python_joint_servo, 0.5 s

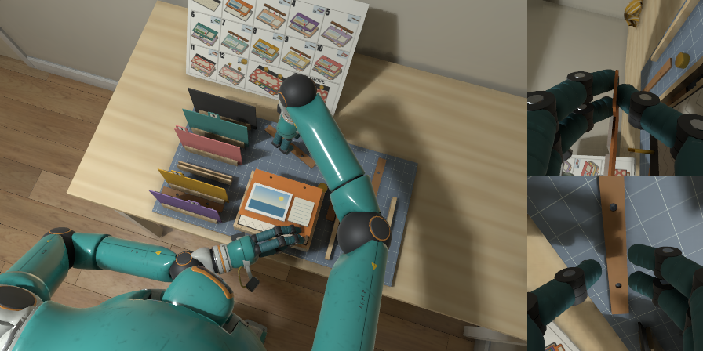R joints 78 20 -51 56 -117 95 69, 568 -58 864, 0 -1 -100, -91 41 -1, 19, tips 0 -19 146, 12 17 146, -12 17 146. L joints 30 26 -67 124 -31 -33 67, 326 -137 936, 57 -82 -5, -16 -6 -98, 0, tips 0 7 145, 12 -6 146, -12 -5 146. Torso joints 479. Base. Camera 165 -121 1839, 29 10 -95, 31 -95 0
right.servo_j([1.360, 0.354, -0.896, 0.985, -2.051, 1.654, 1.208])
right.gripper.move(0.019)
right.move_thumb(0.000, -0.019, 0.146)
right.move_index(0.012, 0.017, 0.146)
right.move_middle(-0.012, 0.017, 0.146)
left.servo_j([0.518, 0.461, -1.171, 2.171, -0.548, -0.580, 1.173])
left.gripper.move(0.000)
left.move_thumb(0.000, 0.007, 0.145)
left.move_index(0.012, -0.006, 0.146)
left.move_middle(-0.012, -0.005, 0.146)
torso.move(0.479)
base.move(0.000, 0.000, 0.000)

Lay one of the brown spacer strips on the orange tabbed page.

right.servo_j([1.355, 0.351, -0.900, 0.976, -2.054, 1.645, 1.204])
right.move_thumb(0.000, -0.019, 0.145)
right.move_index(0.012, 0.018, 0.147)
right.move_middle(-0.012, 0.018, 0.147)
left.servo_j([0.498, 0.457, -1.169, 2.158, -0.567, -0.561, 1.176])
left.move_thumb(0.000, -0.017, 0.130)
left.move_index(0.012, 0.014, 0.136)
left.move_middle(-0.012, 0.013, 0.136)
